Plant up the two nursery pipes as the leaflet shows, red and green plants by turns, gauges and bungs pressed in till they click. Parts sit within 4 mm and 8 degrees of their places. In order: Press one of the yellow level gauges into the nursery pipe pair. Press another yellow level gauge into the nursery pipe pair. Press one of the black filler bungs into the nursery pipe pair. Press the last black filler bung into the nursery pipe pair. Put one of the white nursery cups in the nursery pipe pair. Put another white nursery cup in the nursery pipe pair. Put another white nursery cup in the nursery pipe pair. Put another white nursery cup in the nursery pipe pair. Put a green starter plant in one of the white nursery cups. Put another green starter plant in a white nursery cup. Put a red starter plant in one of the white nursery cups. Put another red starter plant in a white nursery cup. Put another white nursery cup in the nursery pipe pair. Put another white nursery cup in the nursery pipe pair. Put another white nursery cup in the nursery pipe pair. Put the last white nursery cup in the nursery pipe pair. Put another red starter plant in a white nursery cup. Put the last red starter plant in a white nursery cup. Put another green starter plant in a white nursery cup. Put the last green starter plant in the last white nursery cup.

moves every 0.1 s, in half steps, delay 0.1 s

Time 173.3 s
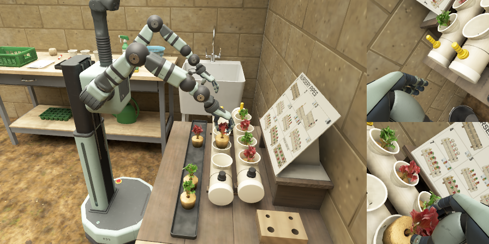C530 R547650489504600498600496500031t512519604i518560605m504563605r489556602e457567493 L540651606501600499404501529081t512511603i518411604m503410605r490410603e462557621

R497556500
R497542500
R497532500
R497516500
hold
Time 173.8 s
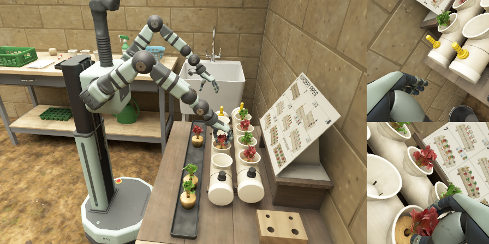C530 R547664489504600498600496500031t512519604i518560605m504563605r489556602e463573492 L540651606501600499404501529081t512511603i518411604m503410605r490410603e462557621

R498498501
hold
Rt501510498i499494499m500497499
R497500500t500503500i500498500m500499500
Rt500499500i500501500m500501500r500501500
R497500500
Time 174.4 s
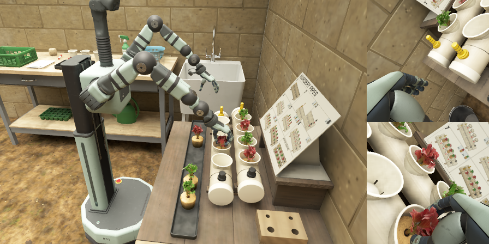C530 R547665489504600498600496500032t512518604i518561605m504563605r489555601e463574492 L540651606501600499404501529081t512511603i518411604m503410605r490410603e462557621

Rt500499500i500501500m500502500r500502500
Rr500502500
Rt500497500i500503500m500503500r500504500
Ri500504500
Ri500502500m500501500
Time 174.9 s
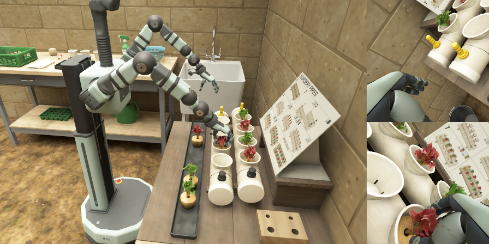C530 R547665489504600498600496500037t512515604i518564605m504566605r489559602e463574492 L540651606501600499404501529081t512511603i518411604m503410605r490410603e462557621

Rt500498500i500502500r500504500
Rr500506500 L497498497
R497494500t501495500i500504500m500503500r500509500 L492498478500508500500
R497488500t501492500i500507500m500507500r500511500 L486498456500518500500
R497480500t500489500i500510500m500510500r500512500 L482498442500522500500
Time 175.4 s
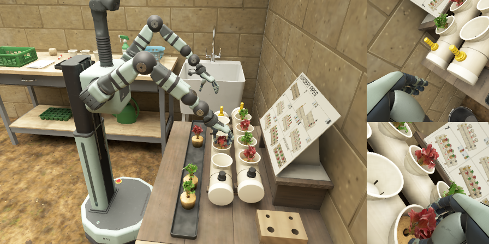C530 R547665489504600498600496500044t512511604i518568605m504568605r489568602e463574492 L539651603501600499406501533081t512511603i518411604m503410605r490410603e462557620

R497474500t500488500i500511500m500511500r500512500 L479500436500524500500
R497462500t500488500i500511500m500511500r500511500 L479500436500526500500
R497452500t500488499i500508500m500511500r500510500 L481500435500526500500
R497446500t500491499i500509499m500510500r500509500 L479500436500524500500
R495448494 L481500435500526500500
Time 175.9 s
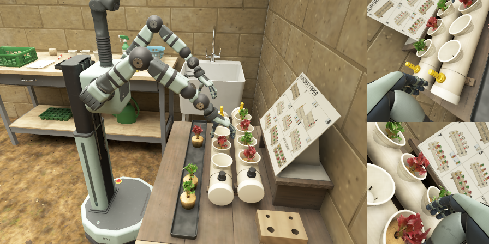C530 R547656489504600498600496500079t512493604i518584605m504585606r489586602e460570493 L535651586500600500415501553081t512511603i518411604m503410605r490410603e462557615

R479464470 L481500435500526500500
R464482444 L481502435500524500500
R452494426501500502500 L478504435500524500500
R446498417 L479504436500526500500
R444500417 L482502436500526500500
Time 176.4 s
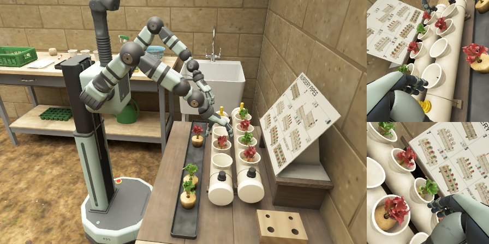C530 R539649477504600498600496500081t512490603i518589604m504590605r489590602e453564487 L530652569500600500430500571081t512511603i518411604m503410605r490410603e463558609

R444502417501500502500 L482504436500524500500
R445502415 L479506436500524500500
R446504417 L480506438499526498500
R446506417 L480510438500526500500
R445508418501500502500 L480512438500524500500
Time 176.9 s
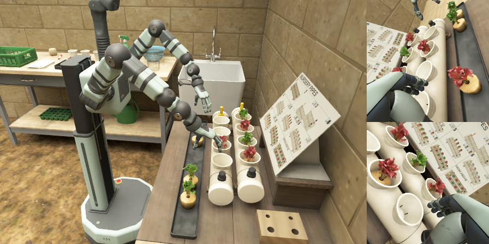C530 R525651454503600499600497500081t512490603i518589604m504590606r489590602e443562473 L525653552500600500449500586081t512511603i518411604m503410605r490410603e466560602

R446512420 L480514438500524500500
R446518420 L479518439500526500500
R452524423 L483522446497522500500
R457532432501500502500 L485526455497518500500
R467538452 L489528469500512500500
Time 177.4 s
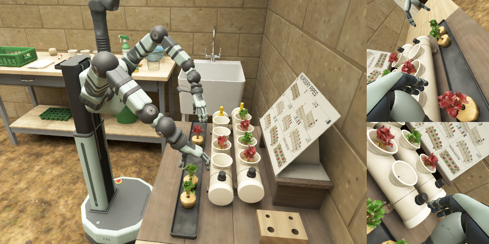C530 R511656432502600500600498500081t512490603i518589604m504590605r489590602e435566461 L521658536500600499468501595081t512511603i518411604m503410605r490410603e470566593

R481538474 L494526484500508500500
R491524492 L496516495
hold
hold
hold
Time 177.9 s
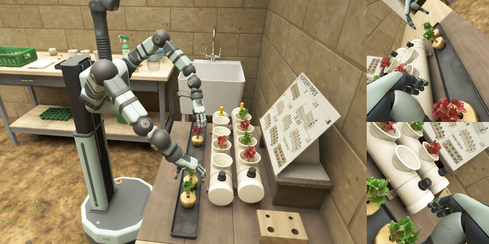C530 R507663427501600500600499500081t512490603i518589604m504590605r489590602e435571456 L520663532500600500473500596081t512511603i518411604m503410605r490410603e472571590

hold
L498500501
R498498501 L498500504
hold
hold
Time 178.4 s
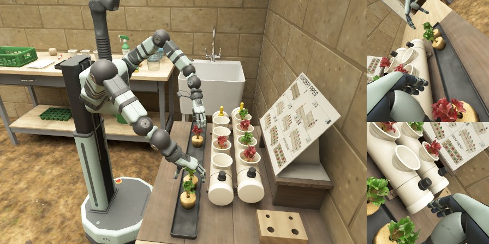C530 R507663426501600500600499500081t512490603i518589604m504590605r489590602e435571456 L520663532500600500473500596081t512511603i518411604m503410605r490410603e472571590

hold
R497520503t500501500i500496501m500498500r500498500 L501520502t500494502i500502501m500502500r500502500
R498544504498498501500t500504501i500493501m500495500r500494500 L504542502t500490501i500505501m500505500r500506500
R500556503t500508501i500490501m500491500r500491500 L505554503t500487501i500508501m500508500r500509500
R500552503t500510501i500490500m500490500r500490500e516536481 L504550502t500488500i500509500m500510500r500510500
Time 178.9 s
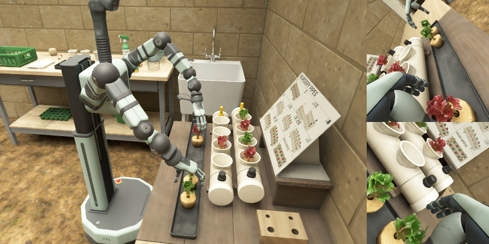C530 R507669427501600499600499501080t513492604i518583605m504586605r489586602e436574455 L521669532500600500473500596077t512504605i518415605m503414605r490414603e474574590

R497540503t500511500i500489500m500489500r500489500 L500536503t500490500i500510500m500511500r500510500
R495524504t500511500i500489500m500489500r500489500 L496522501t500490500i500510500m500511500r500510500
R495510504t500511500i500489500m500489500r500489500 L494512502499500498500t500489500i500511500m500511500r500511500
Rt500511500i500489500m500489500r500489500 Lt500488500i500511500m500511500r500511500
Rt500511500i500489500m500489500r500489500 Lt500489500i500511500m500511500r500511500
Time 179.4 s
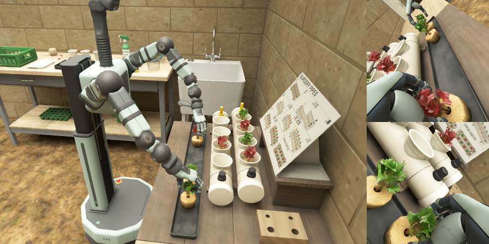C530 R507677426501600499600499500047t513509605i518566606m504570606r489569602e439579452 L521677532500600499473501596044t512487605i518431605m503430605r490430603e478579588

Rt500510500i500489500m500489500r500489500 Lt500490500i500511500m500512500r500511500
Rt500499500i500494500m500488500r500489500 Lt500504500i500511500m500512500r500499499
Rt500503499i500498499m500499499r500496500 L498498501t500497499i500502500m500499500r500501499
Rt500511498i499497498m500499498 Lt500489498i500503499m500498499r500502499
Rt501518497i499496498m500499498 Lt501481496i500503498m500498499r500502500
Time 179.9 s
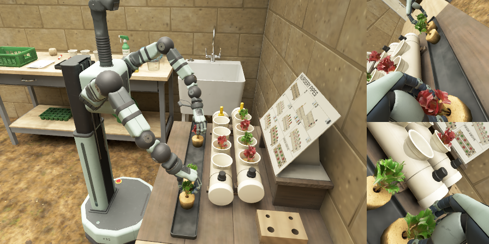C530 R507677426501600499600499501036t513512605i518558605m504562606r489555602e439579452 L521677532501600499473501596033t513485605i518440606m503440606r489436602e478579588

Ri499494499m500496499 Li499506498m500501499
Ri500492499m500493499r500499500 Lt501484497i499510498m500505499r500502500
Ri500491498m500493498r500498500 Lt500486497
Rt500513498i500491498 L498496504
hold
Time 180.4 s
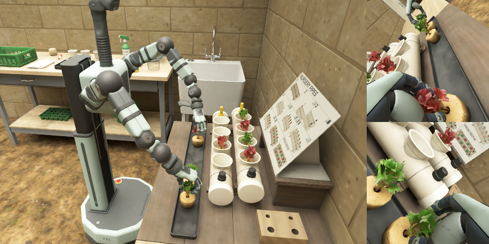C530 R507677426501600499600499500033t513515604i518558605m503564606r489555602e439579452 L521677532500600499473501596030t513481604i517439606m503439605r489437602e478579588

hold
hold
R500464503 L498470501
R501428504i500493499r501498499 L500440503
R504402510 L502420506500498500500
R506400516500502500500 L508418509500496500500
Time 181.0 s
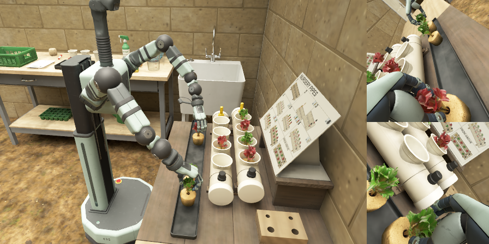C530 R508670426501600499600499501033t513515604i518558605m503563606r489555602e437575453 L522671532500600499473501596030t513481604i517439606m503439605r489437602e475575589

R520402523498504501500 L516418510500492500500
R530408532498504501500 L525420513500490500500
R544418541500504500500 L534426518500488500500
R552428551500506500500 L542432522500486500500
R558446558500506500500 L551442525500482500500
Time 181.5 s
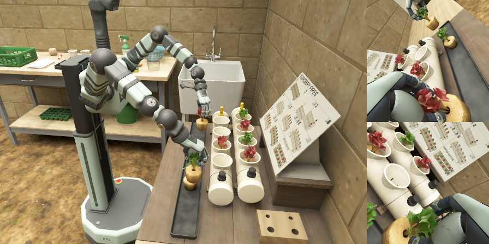C530 R515646433501600499600499498033t513515604i518558605m504563606r490555602e434563463 L527650535501600500466501594030t513481604i517439606m503439605r489437602e470566594

R563460564500508500500 L560452530500478500500
R567474569500508500500 L566466533500476500500t499486497r501503499
R570484569500508500500 L570476535500476500500
R569500567499508498500 L566488533499476498500
R565512563499506498500 L556498528499478498500
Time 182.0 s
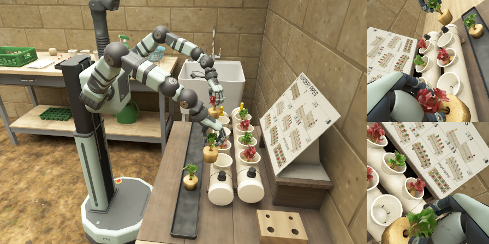C530 R532636450500600500600500491033t513515604i518558605m504563606r490555602e444562475 L544639542500600500448500585030t513482605i517439606m503439605r490437602e472568597

R546526547500504500500 L538512520500486500500
R524534527t499514497r500499500 L522522513500492500500
R508524512499502498500 L507516505
L498504501500498497500
Lr500501500
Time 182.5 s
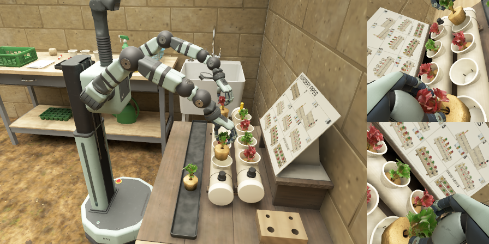C530 R544643460500600499599500487033t513515604i518558605m504563606r490555602e453567481 L554642547500600500438500579030t513482605i517439606m503439605r490437602e477573598

hold
hold
hold
R501524502 L493522504497500500500
R503548500499498498500 L488546505
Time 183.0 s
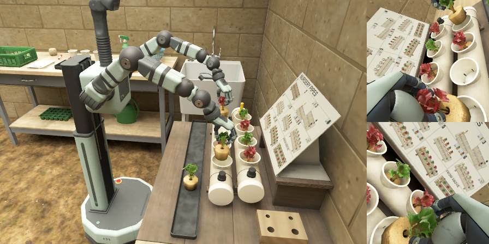C530 R544643460501600499599499487033t513515604i518558605m504563606r490555602e453567481 L554642547501600500438501578030t513482605i517439606m503439605r490437602e476573597

R503564500 L493566504497500500500
R501566502499500498500 L497572503
R498562504 L497568503
R497552503 L497556503
R497540503 L497542503
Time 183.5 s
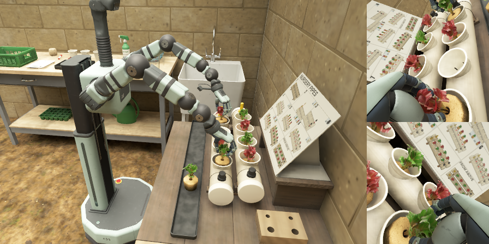C530 R545659459501600498599499487033t513515604i518558605m504563606r490555602e459574480 L552658547501600498438502578030t513482605i517439606m503439605r490437602e480579597

R497530503 L497532503
R497516503 L497516503
L497504503
hold
hold
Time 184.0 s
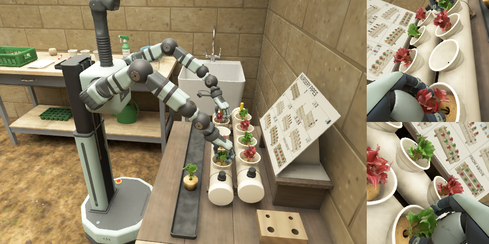C530 R545666460501600498599498487033t513515604i518558605m504563606r490555602e461577479 L552666547501600498438502578030t513482605i517439606m503439605r490437602e482583596

hold
L498498501
Rt500507499i500496499m500497499 Lt500493499i500505499m500502499r500501500
R498500501t500499500i500499500m500501500r500499500 L498500501t501500500i500501500m500501500r500501500
Ri500501500r500501500 L497500503t500501500i500499500m500499500r500499500
Li500499500
Rt501500500i500501500m500502500r500502500 Lt499500500i500499500m500498500r500498500
Rt500499500i500501500m500502500r500502500 Lt500501500i500499500m500498500r500498500
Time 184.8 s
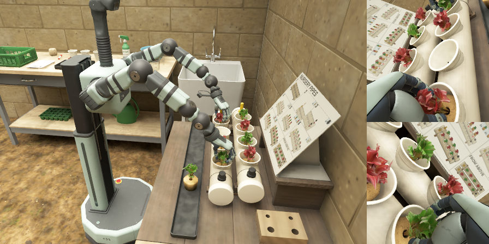C530 R545666459502600498599498487036t512513604i518559605m504564606r490556602e461578479 L552666547501600498438502578033t513484605i517438606m503438606r490436602e482583596

Rt500497500i500504500m500504500r500504500 Lt500503500i500497500m500496500r500496500
Rt500496500i500504500m500502500 Li500497500m500497500r500497500
Rt500498500r500503500 Lr500499500
Rt500501500i500505500r500505500 Lr500501500
Rr500507500
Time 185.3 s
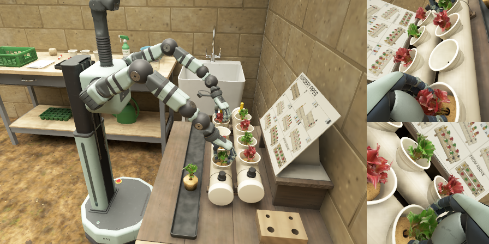C530 R545666459501600498599498487043t512510604i518563605m504568606r489560602e461578479 L552666547501600498438502578039t513486605i518435606m503435606r490432602e482583596

R495496504 Lr500502500
Rm500499500 Lm501501500
Li500501500
hold
hold
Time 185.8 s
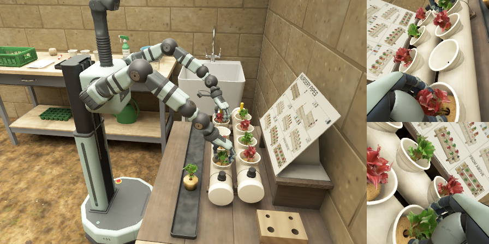C530 R544666460502600498599498487043t513511604i518567605m504567606r489567602e461577479 L552666547501600498438502578039t513487605i518435606m504435606r490434602e482583596

R498494501t500497501i499503500m500503500r500504500 L497494500t500503500i500497500m500497500r500497500
R498488501t500494501i499507500m500507500r500507500 L497488500t500506500i500493500m500493500r500493500
R496478501t500491500i500510500m500510500r500510500 L497480503t500509500i500490500m500490500r500490500
R496472501t500489500i500511500m500511500r500511500 L497474503t500511500i500489500m500489500r500489500
R497462503t500488500i500511500m500511500r500511500 L497462503t500510500i500491500m500490500r500491500
R497452503t500488499i500510499m500511499r500509500 L497452503
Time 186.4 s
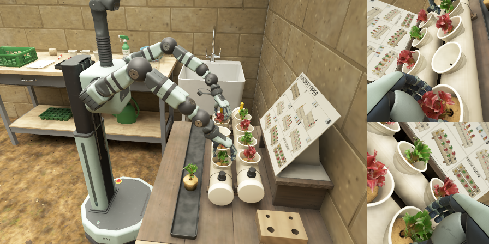C530 R544662460502600498599498487061t512503605i518577606m503576606r489577602e460575479 L552662547501600498438502578057t512495605i518425606m504426606r490425602e481581597

R497444503t500491498i500508498m500510499r500507500 L497444503
R493444501i500505499r500506500 L494446505
R472456495500506500500m500503500 L486460520500494500500
R444472487500512500500 L475476538501488502500
R421486481500516500500r500501500 L464486553501482502500
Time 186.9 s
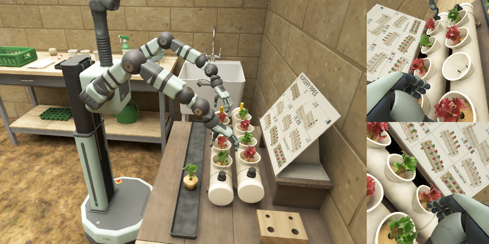C530 R542650459501600498599498486081t512490603i518590604m503589605r489589602e454568480 L551650549501600498437502577070t512502605i518420606m504419606r490419602e477574598

R405496476501520502500 L459492562500478500500
R402510476501522502500 L455496568500476500500
R408522476501520502500 L455500568501476502500
R423538482501516502500 L459502562501478502500
R439552484500514500500 L463504558501480502500
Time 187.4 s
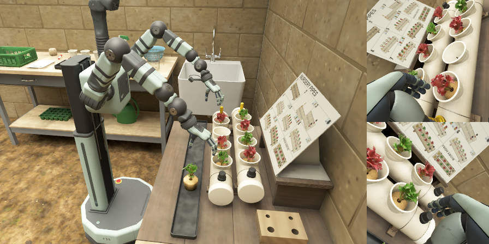C530 R519651453501600499595499469081t512489603i518589604m503590605r489590602e441558478 L541648564501600499423501563070t512502605i518420606m504419606r490419602e467561605

R462554490500508500500 L470508547501484502500
R482548497 L476512537501488502500e490492516
R493528501 L487508522
R497508503500502500500 L494502508500498500500
R497498503
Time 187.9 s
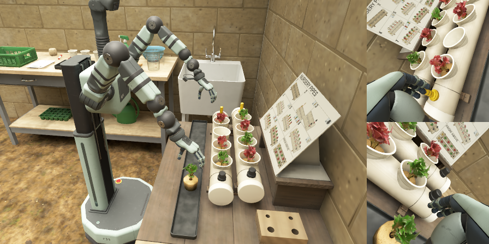C530 R510663451500600499593499463081t512489603i518589604m503590605r489590602e442561474 L534651575500600499415500553070t512502605i518420606m504419606r490419602e462557609

R497498503500500500500
R498502501t500507501i500498500m500498500r500498500
R501520502t500510501i500495501m500494500r500495500
R503540503502500499500t500513501i500492501m500491500r500492500
R501552504t500512500i500491500m500490500r500490500
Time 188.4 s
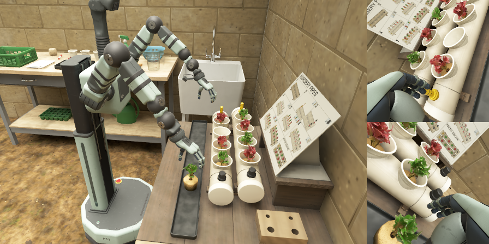C530 R510665451500600499593499462079t512495604i518586605m503587605r489588602e443562474 L534650575500600499415500553070t512502605i518420606m504419606r490419602e462557609

R500550503t500512500i500490500m500489500r500489500
R500538503t500511500i500490500m500489500r500489500
R498524501t500511500i500490500m500489500r500489500
R497512503t500512500i500489500m500489500r500489500
R497502503500498500500t500511500i500489500m500489500r500489500
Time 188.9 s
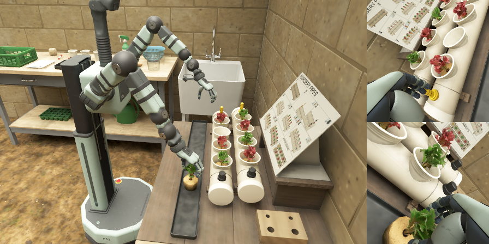C530 R511676451501600500593499462046t512512604i518571605m503571605r489571602e449569471 L534651575500600500415500553070t512502605i518420606m504419606r490419602e462557609

Rt500509500i500489500m500489500r500489500
Rt500498500i500499500m500497500r500494500
Rt501504499i500498500m500501500r500498500
Rt501511497i500496499m500501499
Rt501515497i500494499m500499499
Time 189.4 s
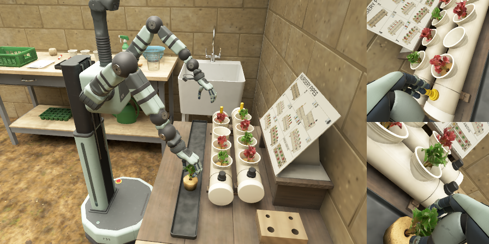C530 R511677451501600500593499463033t512517605i518564606m503562606r489559602e449569471 L534651575500600500415500553070t512502605i518420606m504419606r490419602e462557609

Rt501513497i500493498m500498499
R498492501t501513497i500491498m500495499r500498500
R500458506e480478507
R499418511i499491499e460454518
R499394527500498500500
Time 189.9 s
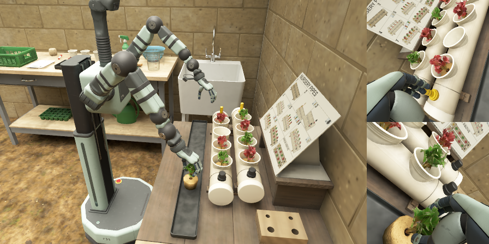C530 R511674451501600500593500463030t512520604i518564605m503562605r489558602e447567471 L534651575500600500415500553070t512502605i518420606m504419606r490419602e462557609

R500394543498494501500
R505406561498492501500
R513418573498490501500
R522432587500488500500
R526446594500486500500
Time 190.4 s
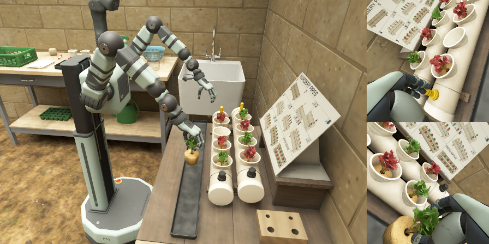C530 R513648464500600500595500468030t512520604i517563605m503562605r489557602e436553483 L534650575500600500415500553070t512502605i518420606m504419606r490419602e462557609

R533458599500486500500
R542468601500484500500
R554478599500484500500
R560486596500484500500
R567492590500482500500
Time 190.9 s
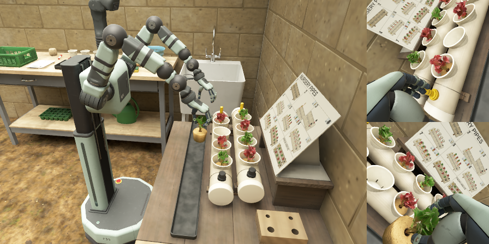C530 R524638490500600500598500482030t512520604i517563605m503562605r489557602e438551497 L534651575500600500415500553070t512502605i518420606m504419606r490419602e462557609

R572498586500482500500
R578504581500484500500
R578510572500486497500t501508498i500494499m500498499
R566520554500488497500
R547526536502492499500
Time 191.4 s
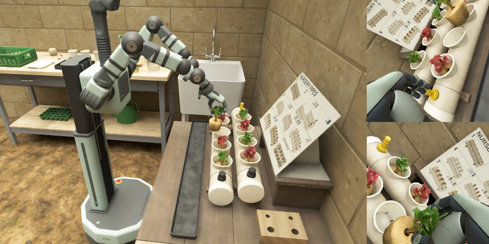C530 R544638512500600500600500496030t512520604i517564605m503562605r489557602e452560507 L534651575500600499415500553070t512502605i518420606m504419606r490419602e462557609

R521518519500496500500t501510498i500493499m500498500
R504506505
hold
hold
hold
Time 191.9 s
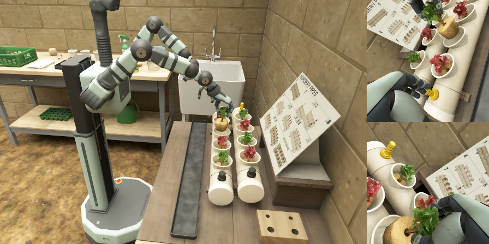C530 R551642517500600499600500500030t512520604i518563605m503562605r489557602e458566510 L534651575500600499415500553070t512502605i518420606m504419606r490419602e462557609

hold
R499498498
R499498496
hold
hold
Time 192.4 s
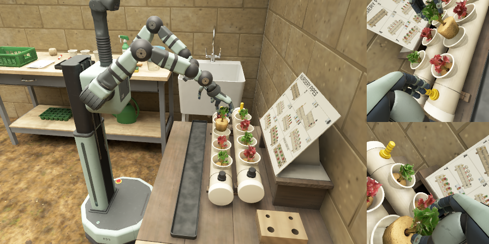C530 R551642517500600499600500500030t512520604i518563605m503562605r489557602e458566509 L534651575500600499415500553070t512502605i518420606m504419606r490419602e462557609

hold
R495520504498498494500
R494544508496498490500
R495562507
R497568503500500497500
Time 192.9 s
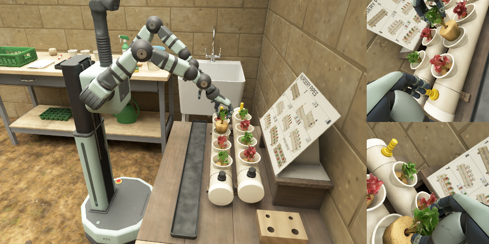C530 R551647517504600498600496501030t512520604i518563605m503562605r489557602e459567510 L534651575500600499415500553070t512502605i518420606m504419606r490419602e462557609

R497566500
R497556500
R497542500
R497532500
R497516500 L497498500
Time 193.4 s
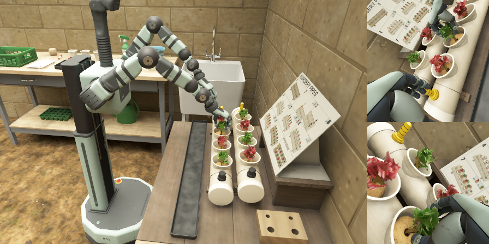C530 R551663518505600498600495501030t512520604i518563605m503562605r489557602e465574511 L534651575500600499415500553070t512502605i518420606m504419606r490419602e462557609

hold
hold
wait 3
Rt502509498i499493499
R497496500
hold
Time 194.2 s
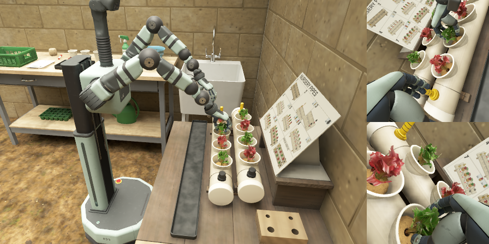C530 R551665518505600498600495501030t512520604i518563605m503562605r489557602e466575511 L534651575500600499415500553070t512502605i518420606m504419606r490419602e462557609

hold
hold
R497500500t501505500i500497500m500499500
R497502500t499500500i500499500m501500500
Rt500499500i500501500m500501500r500501500
hold
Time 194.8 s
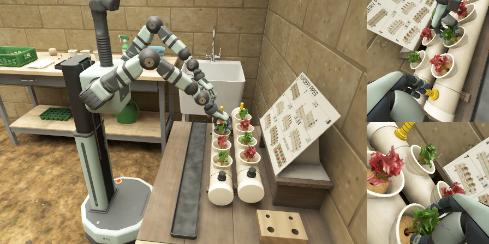C530 R551665518505600498600495501032t513518604i517564605m504562605r489557602e465575511 L534651575500600499415500553070t512502605i518420606m504419606r490419602e462557609

Rt500499500i500501500m500502500r500502500
Ri500501500m500502500r500502500
Rt500497500i500504500m500504500r500504500
Rm500503500
Ri500502500
hold
